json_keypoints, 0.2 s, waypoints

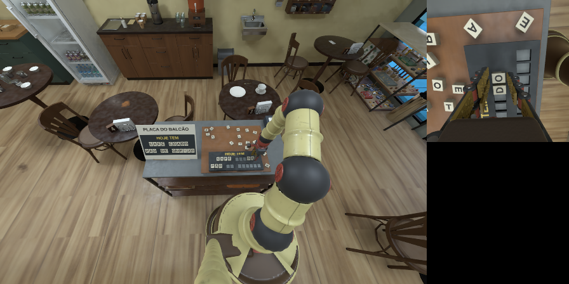R 498 -141 71, 0 0 -100, -100 3 0, 36. Base. Head -2 59. Camera 47 188 1069, 51 -1 -86, -3 -100 0
{"arm": {"points": [498.0, -140.7, 191.3, 525.6, -141.6, 71.2, 470.0, -139.7, 71.3]}, "base": [0.0, 0.0, 0.000], "head": [-0.026, 1.034]}

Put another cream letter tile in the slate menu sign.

{"arm": {"points": [506.1, -164.3, 204.1, 534.5, -170.7, 84.0, 477.1, -158.0, 84.1]}, "base": [0.0, -0.2, 0.000], "head": [-0.028, 1.033]}
